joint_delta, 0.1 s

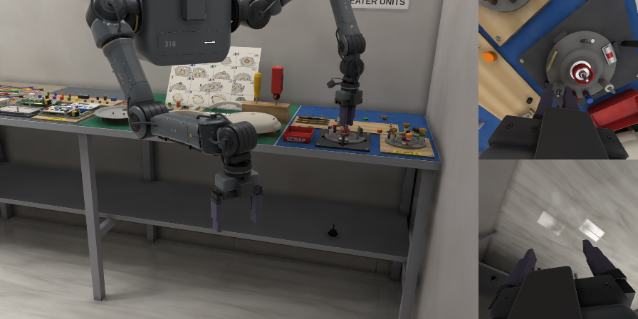R joints 30 -7 -11 69 0 -100 13, 587 -120 -2, 0 0 -100, 0 -100 0, 94. L joints -3 121 -62 117 -20 6 102, 173 594 55, 0 0 -100, 0 -100 0, 23. Torso joints 537. Base. Camera 1499 -656 531, -81 48 -34, 50 86 2

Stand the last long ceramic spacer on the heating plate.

R499500500501500500500500 L526559458509521548484503 B500500500
